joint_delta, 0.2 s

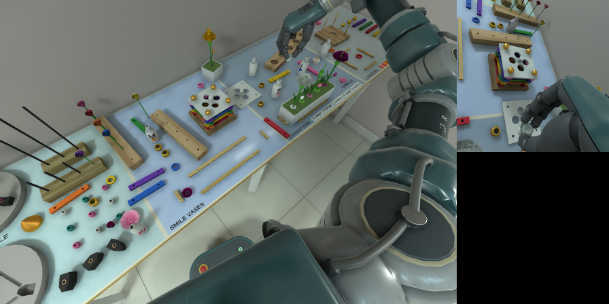R joints 75 69 -59 61 113 -91 -72, 539 -455 255, 2 0 -100, 41 91 1, 12, tips 15 30 125, 24 56 126, 6 58 126, -10 41 62, -21 40 56. Torso joints 714. Base. Head -26 60. Camera 113 -35 618, 45 -21 -87, -43 -90 0

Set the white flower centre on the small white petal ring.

R475549513515525447428488t500505499i499496499m500498499r500500500l501500501 B500500500
